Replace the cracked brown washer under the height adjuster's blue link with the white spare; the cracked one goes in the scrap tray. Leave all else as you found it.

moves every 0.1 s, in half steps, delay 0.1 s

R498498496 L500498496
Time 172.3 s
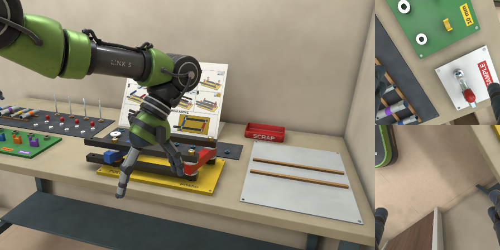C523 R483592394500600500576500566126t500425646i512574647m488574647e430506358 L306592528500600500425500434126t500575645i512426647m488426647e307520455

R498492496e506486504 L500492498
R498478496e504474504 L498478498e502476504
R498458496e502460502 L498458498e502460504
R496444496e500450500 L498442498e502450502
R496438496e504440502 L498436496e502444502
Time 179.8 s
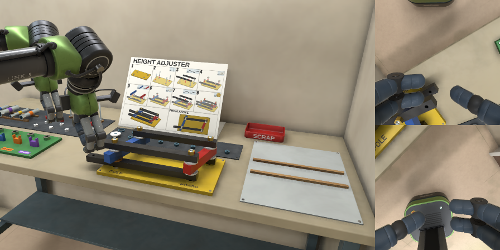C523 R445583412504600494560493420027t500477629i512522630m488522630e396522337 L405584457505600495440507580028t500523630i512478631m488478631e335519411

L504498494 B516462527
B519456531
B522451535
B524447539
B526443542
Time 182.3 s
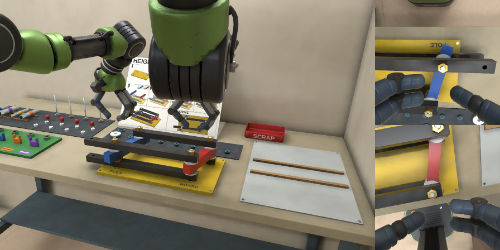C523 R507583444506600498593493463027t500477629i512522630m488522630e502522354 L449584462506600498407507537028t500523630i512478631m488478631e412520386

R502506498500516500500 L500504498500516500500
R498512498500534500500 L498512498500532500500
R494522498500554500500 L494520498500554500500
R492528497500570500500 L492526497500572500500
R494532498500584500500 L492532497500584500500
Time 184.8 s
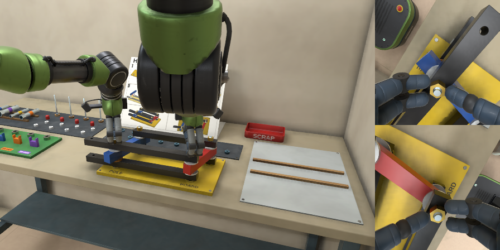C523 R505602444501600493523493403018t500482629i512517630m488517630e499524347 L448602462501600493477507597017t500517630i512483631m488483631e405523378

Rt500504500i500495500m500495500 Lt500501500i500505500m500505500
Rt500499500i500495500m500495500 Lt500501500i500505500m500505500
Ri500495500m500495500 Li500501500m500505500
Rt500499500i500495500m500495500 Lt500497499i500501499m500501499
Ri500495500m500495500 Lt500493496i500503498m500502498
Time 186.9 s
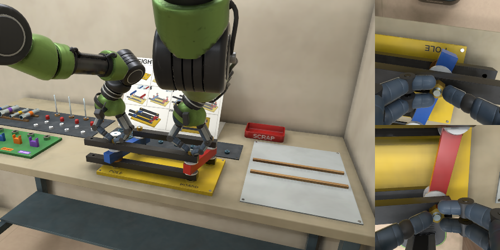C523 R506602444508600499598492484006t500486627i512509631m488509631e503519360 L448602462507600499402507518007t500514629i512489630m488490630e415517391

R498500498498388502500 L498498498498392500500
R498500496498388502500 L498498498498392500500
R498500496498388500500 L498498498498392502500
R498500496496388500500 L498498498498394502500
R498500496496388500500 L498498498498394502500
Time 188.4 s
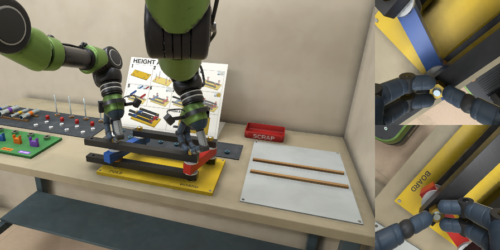C523 R505602445495600506440492580006t500486628i512509631m488509631e497512375 L448602462496600506552507415007t500514629i512489630m488490630e409515399

R502502496500386498500 L500500498500392500500
R502502496500388498500 L500500498500392500500
R502502496500388498500 L500500498502392500500
R502502498500388498500 L500500498502392498500
R500502498502388498500 L500500498502394498500
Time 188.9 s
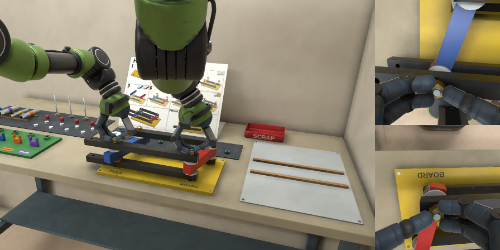C523 R505602444492600500401492514006t500486628i512509631m488509631e495518364 L448602462492600501597508475007t500514629i512489630m488490630e404520389

R500502498502388498500 L500500498502394498500
R500502498502388498500 L500500498502392500500
R502502498502388500500 L500500498502392500500
R502502498502392500500 L500500498502396500500
R502502498502412500500 L500500500502416498500
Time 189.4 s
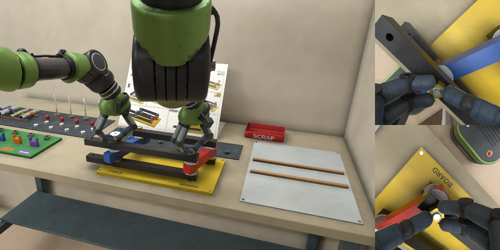C523 R505601444494600494421492439006t500486628i512509631m488509631e496522353 L448602461493600496587508549007t500514629i512489630m488490630e401524379

R500502498504436498500t500505498i500493496m500493496 L500500500502440498500t500493496i500505497m500505497
Rt500502500i500497499m500498499 L500498500t500498499i500502499m500502499
R500500498502488500500t500499500i500501500m500501500 L500498500502490500500t500501500i500499500m500499500
R500500498t500498500i500502500m500502500 L500498498t500502500i500498500m500498500
Rt500497500i500503500m500503500 Lt500503500i500496500m500496500
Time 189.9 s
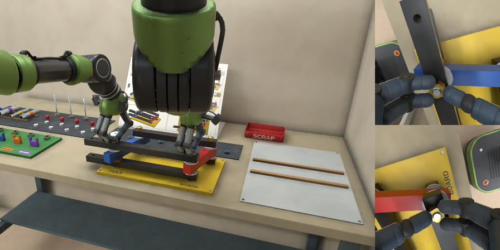C523 R505601444497600494453493412007t500486628i512509631m488509631e497524348 L448602462496600494561507579008t500515629i512489630m488490630e401524376

R500500498500502500500t500495500i500504500m500504500 Lt500504500i500495500m500495500
Rt500490500i500513499m500513499 Lt500508500i500490500m500490500
Rt500493501i500513499m500514499 Lt500505500i500492500
Rt500498501i500508499m500509499
Rt500501501i500502500m500502500 Lm500498501
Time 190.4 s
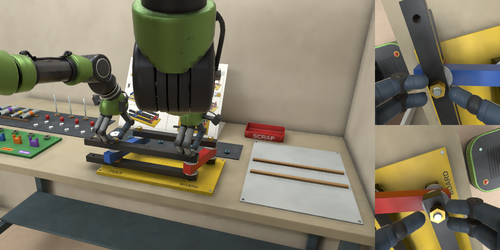C523 R505602444497600494452493413027t500476628i512520631m488520631e497524348 L448602462496600494561507579025t500522629i512480630m488480630e401524376

R500498498500508500500i500499500 L500498498500508500500
R500498500500520500500 L500496500500520500500
R500498500500546500500m500499500 L500496500500546500500t500500501
R500498500500578500500 L500498500500578500500
R500498498500604500500 L500498498500604500500
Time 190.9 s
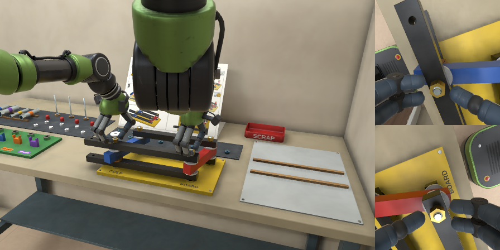C523 R505602444496600494446493416028t500477629i512522630m488523630e496524349 L448602462495600495566507574027t500523629i512478630m488478631e401524376

R502496500502618498500 L502498500500618498500
R502498498502624498500 L502498498500624498500
R502496500500626498500 L502496500500626498500
R502498498500626498500 L502496498500626498500
R500498498500626498500 L502496498500626498500
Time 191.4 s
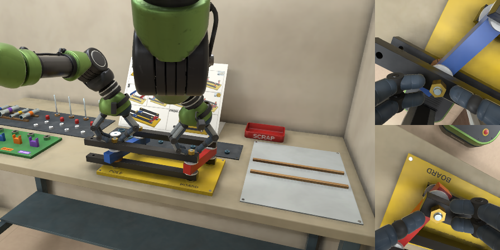C523 R505602444492600499402492484028t500477629i512522630m488522630e495520358 L448602461492600500600508501027t500523630i512478630m488478631e402522384

R500498496498626498500 L500498498498626498500
R500496496498626500500 L500498498498626498500
R500496496498626500500 L500498498498626500500
R500498496498626500500 L500498496498626500500
R500498496498626500500 L500498496498624500500
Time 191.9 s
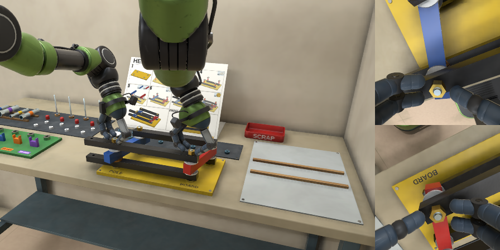C523 R505602444494600505420493560028t500477629i512522630m488522630e496514372 L448602462495600506569507428027t500523630i512478630m488478631e407516396

R500498496500626500500 L500496496498624500500
R500498496500624500500 L500496496500624500500
R500496498500624500500 L498496496500626502500
R500498496500626502500 L498498496500626502500
R500498496500626502500 L498498498500626502500
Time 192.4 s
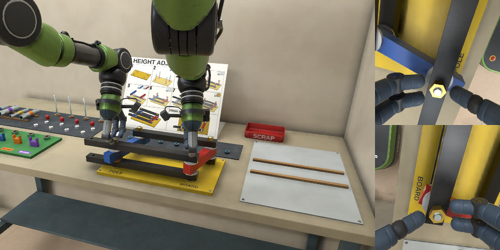C523 R505602444501600508505492600028t500477629i512522630m488522630e500510378 L448602462502600508479508402027t500523630i512478630m488478631e414511403

R498498496500626502500 L500498498498626502500
R498498496500626502500 L498498496500626502500
R498498498500626502500 L498498498500626502500
R498498496500626502500 L498498498500626500500
R498498498500626502500 L498498498500624500500
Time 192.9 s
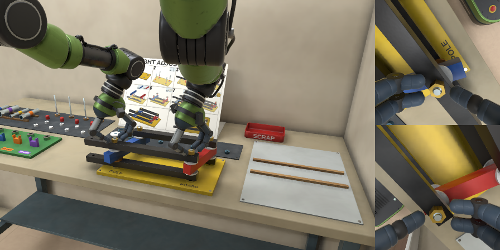C523 R505602444507600504581492558028t500477629i512522630m488522630e504514372 L448602462507600503411508455028t500523630i512478630m488478631e417512399

R498498498500626500500 L500498502502626500500t500500499
R498500500500626500500 L502498506502626500500t500499499
R500500502502626500500 L503498512504628500500
R500502502502626500500 L507498519504628498500
R500504502502626500500 L511498521504628496500
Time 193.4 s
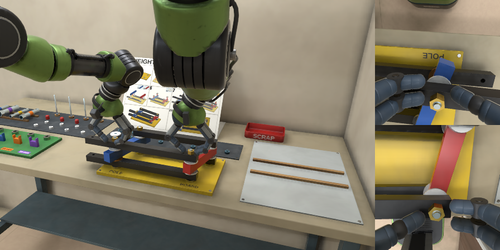C523 R505601444508600497596492473028t500477629i512522630m488522630e503520360 L446602459505600495409507540028t500523629i512478630m488478631e413519388

R502504502502610502500 L518500525504616494500
R502504504502586502500 L507506509500590500500
R500500500504556500500t500505500i500495500m500495500 L502500500502558498500t500496501i500504501m500505500
L498498494502530498500
Rt500505500i500495500m500495500 L497496492t500495500i500505500m500505499
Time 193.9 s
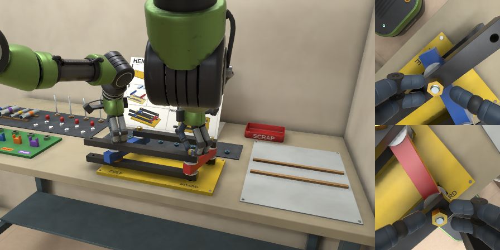C523 R506602445503600493554493416026t500479629i512521630m488521630e500523350 L448602463502600493459507591026t500522629i512478630m488479631e407522380

Rt500499500i500495500m500495500 Lt500495500i500505500m500505500
Ri500495500m500495500 Lt500499500i500505500m500505500
Rt500500499i500495500m500495500 Li500505500m500505500
Ri500495500m500501500 Lt500500499i500505500m500505500
Ri500495500 Li500500499m500505500
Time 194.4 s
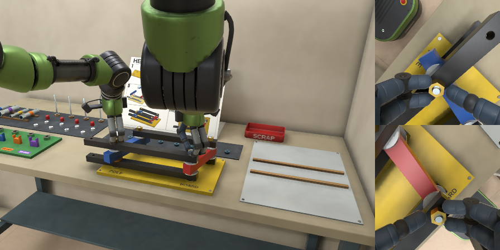C523 R505602444504600494549493413019t500479630i512513630m488514631e500524349 L448602462503600494464507593015t500519630i512485631m488487631e406523379

Ri500495500 Li500499499m500505500
Ri500495500 Lm500505500
Ri500495500 Li500501500m500500499
Rt500503498i500499499m500498499 Lt500496498i500503499m500501498
Rt500507496i500498497m500495498 Lt500492496i500505498m500503497
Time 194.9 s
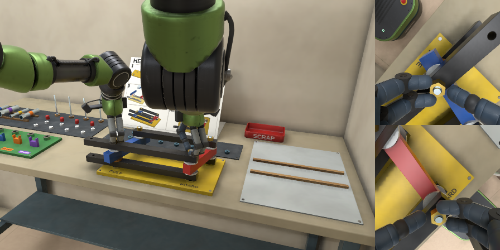C523 R505602444504600494550493413016t500479630i512507631m488516631e500524349 L448602462503600494464507593013t500520630i512485630m488492631e406523379

Rt500511494i500496496m500493497 Lt500489494i500507497m500507496
Rt500511494i500495496m500493497 Li500508496
Rm500493497 Lt500495498i500506498m500505498
Rt500505499i500496499
Rt500505498i500495498m500493497
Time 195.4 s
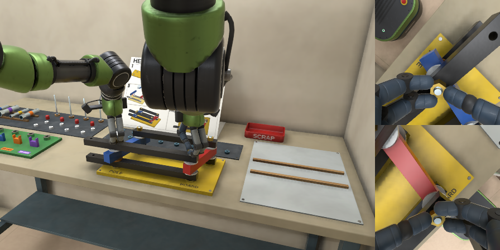C523 R505602444504600494550493413007t500485626i512505628m488513630e500524349 L448602462503600493464507593008t500516628i512487630m488493630e406523379

R498496498500494500500t500506498 L498498498500494500500i500506497
R498498498500482500500t500507497i500495498m500492497 L498498498500482500500t500494497
R498498498498460500500 L498500498500460500500
R498498498498430500500i500495497 L498500498500430500500t500493497i500507497m500506497
R498498498500408500500 L498500498500408500500
R498498498500394502500 L496498498500396502500t500495498i500506498m500505498
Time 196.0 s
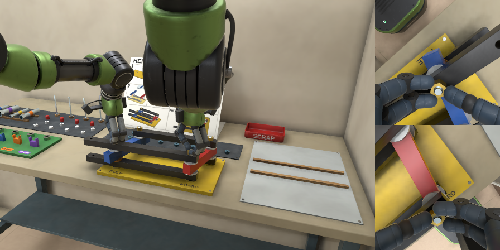C523 R506602444505600494561492421006t500485627i512504629m488513630e501523351 L448602462504600494452507587008t500516628i512488630m488493630e408522381

R496498498500390502500 L496498498500390502500t500494497i500506497
R496498498500388502500 L496500498500390502500m500505497
R498498498500388502500 L496500498500388502500
R498498496500388502500t500507497m500492496 L496500496500388502500
R498498496500388502500 L496498496500388502500t500493497i500507497
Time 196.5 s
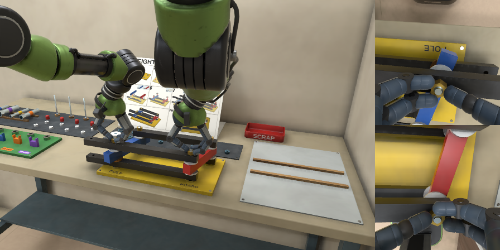C523 R505602444508600499598492484006t500485627i512504629m488513630e503519362 L448602462507600498405508531008t500516628i512488630m488494630e414517391

R498498496500388500500 L498498496498390502500t500494497i500506497
R498498496498390500500 L498498496498390500500t500493497i500507497m500506497
R500498496498390500500 L498500496498390500500t500492496i500508496m500507496
R500498496498390500500 L498498496500390500500
R500498496498388500500 L498498496500388500500
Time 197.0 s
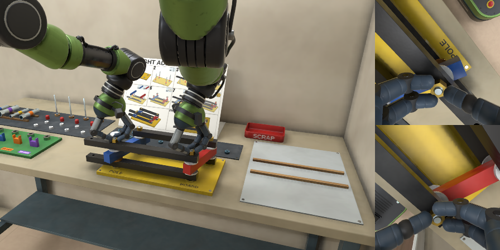C523 R505602445506600505576492565006t500485627i512503629m488513630e503513373 L448602462506600504415508448007t500516628i512488630m488494630e418511401

R500498496498388500500 L500498496500388500500
R502498496498388500500 L500500496498388500500
R502498496498388500500 L500500496498390500500
R502498496498388500500 L502500496498390500500
R502498498500388500500i500495498m500491495 L502500496500388500500
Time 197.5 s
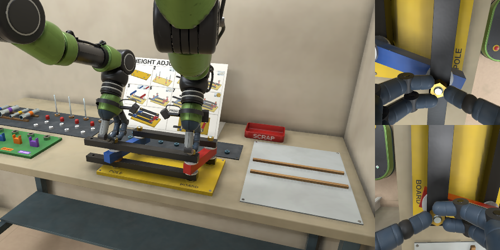C523 R505602444501600507507493600006t500486627i512503628m488513630e500509379 L448602462502600507477507403007t500515628i512488630m488494630e415510404

R502500498500388500500 L502500496500388500500
R502500498500388500500 L502500496500388498500
R500500498498388500500 L502500498500388498500
R500500498500388500500 L502500498500388498500
R502500498500388500500 L504500500500388498500
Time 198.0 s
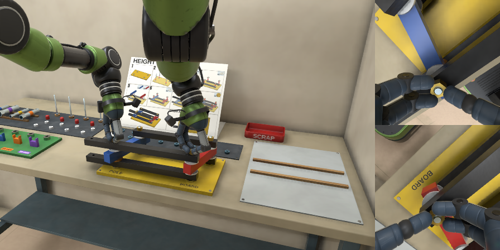C523 R505602444495600505434493574006t500485627i512503629m488513630e496513374 L447602462496600506553507416007t500515628i512488630m488494630e409515398

R502500498500388498500 L504500500502388498500
R502500500500388498500 L502500500502388500500
R500500500502388500500 L502500500502388500500
R500500500502388500500 L502500500502388498500
R500500500502388500500 L502500500502388498500
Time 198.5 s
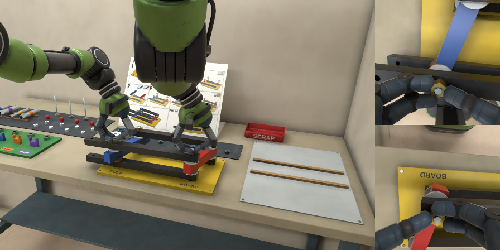C523 R505602444493600499400493505005t500485627i512503629m488513630e495519363 L447602461492600500597508478007t500515628i512488630m488494630e404521388

R500500500502388500500 L502500502504388500500
R498500502502388500500 L502500502504388500500
R498500502502388500500 L502500502504390500500
R498500502502402500500 L502498502504402498500
R498500502504424502500 L500498504506424498500
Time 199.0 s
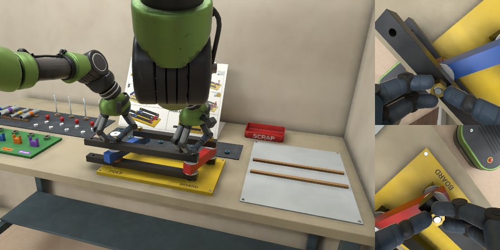C523 R505602444495600494427492432005t500485627i512502628m488513630e496523352 L448602461493600494584509554007t500515628i512488630m488494630e401524379

R498498500504454502500t500504498i500498499m500495497 L500498504506452500500t500496498i500504498m500503498
R496498500502480502500t500499500i500500501m500499500 L498496504504480500500t500499500i500501500m500501500
R496496500502496500500t500498500i500502500m500501500 L500496502504496500500t500502500i500499500m500499500
Rt500497500i500503500m500503500 Lt500503500i500497500m500497500
R496498500t500497500i500505500m500504500 Lt500504500i500496500m500496500
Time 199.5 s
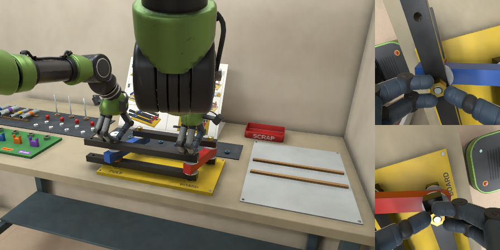C523 R506601444497600493454493412007t500484628i512503629m488513631e497524348 L448602461496600494561507579009t500516629i512487631m488493630e401524376

Rt500492501i500514501m500508500 L498498500t500508500i500491500m500487500
Rt500494501i500519502 L498498500500502500500t500505501m500484500
Rt500497501i500521502 Lt500502501i500495500m500487500
Rt500500501i500510501 Lm500495500
Ri500502501
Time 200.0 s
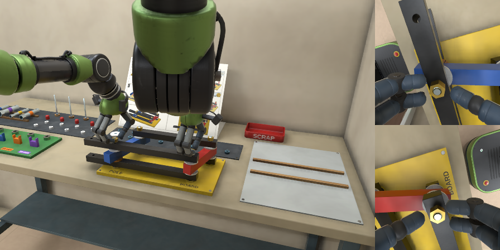C523 R505601444497600494453494412027t500477629i512521630m488521631e497524348 L448602462496600494562507578028t500523629i512478631m488478630e401524376

R500498498500502502500i500497501 L500498498500502500500
R500498498500514502500i500497500 L500498498500512500500
R500498500500530500500 L500498498500528500500
R500498500500560500500 L500498498500558500500
R500498500500586500500 L500498500500586500500
